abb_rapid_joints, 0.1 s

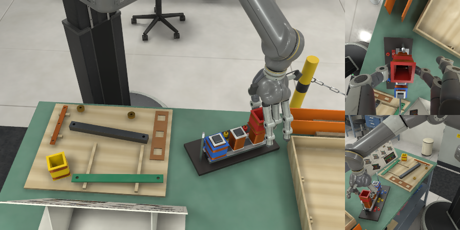R joints -8 61 -15 63 -3 66 -1, 767 6 957, 1 0 -100, 91 -42 1, 49, tips 0 -37 175, 30 94 176, 0 35 178, -30 97 176. Torso joints 880. Base. Camera 1080 -723 1795, -46 48 -75, 72 70 1
MoveAbsJ [-8.2,61.4,-14.5,63.5,-2.9,66.0,-0.6], vmax, fine, tool0;
g_MoveTo 48.8;
Set_thumb [0.0,-36.8,175.2];
Set_index [30.3,94.2,176.4];
Set_middle [0.0,35.4,177.5];
Set_ring [-30.3,97.2,175.7];
Set_torso [879.8];
Set_base [0.0,0.0,0.0];

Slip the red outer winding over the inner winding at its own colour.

MoveAbsJ [-8.1,62.1,-14.4,63.3,-2.6,65.4,-0.4], vmax, fine, tool0;
g_MoveTo 33.9;
Set_thumb [0.0,-6.5,164.5];
Set_index [30.3,94.1,176.5];
Set_middle [0.0,-10.7,158.5];
Set_ring [-30.3,96.9,175.9];
